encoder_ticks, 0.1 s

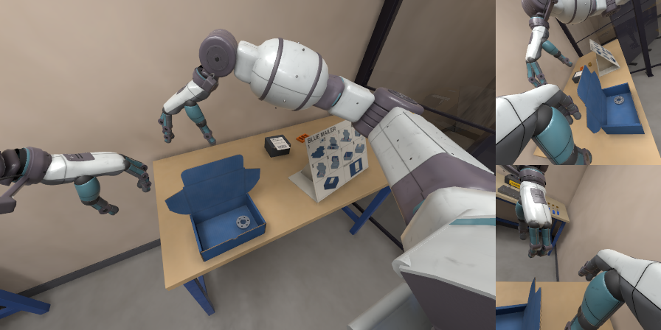R joints 90 47 -66 113 87 -71 7, 613 -67 362, -1 0 -100, 54 84 -1, 118, tips 21 -12 152, 30 126 155, 6 127 155. L joints 76 63 -60 131 85 -62 5, 504 122 303, 5 -8 -100, -48 87 -9, 63, tips 22 -16 153, 30 -100 155, 5 -100 154. Torso joints 557. Base. Head -25 42. Camera 117 -34 665, 68 -31 -67, -42 -91 0
3075,2586,1292,3335,3032,1235,2132,118,21,-12,152,30,126,155,6,127,155,2916,2766,1365,3541,3010,1348,2102,63,22,-16,153,30,-100,155,5,-100,154,557,0,0,2048,1764,2525

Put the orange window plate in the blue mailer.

3075,2586,1292,3334,3033,1234,2131,118,21,-13,152,30,127,155,6,128,155,2937,2731,1378,3459,3040,1326,2061,81,22,-6,153,30,-110,155,6,-110,154,557,0,0,2048,1764,2525
